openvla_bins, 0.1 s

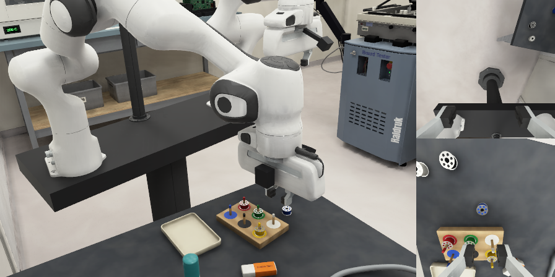R 147 118 796, 7 91 42, 64 28 -72, 29. L 229 -197 1017, 6 91 42, -77 31 -56, 80. Camera 516, -6 -91 -42

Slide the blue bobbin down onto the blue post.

133 129 135 128 128 128 92 128 128 128 128 128 128 255
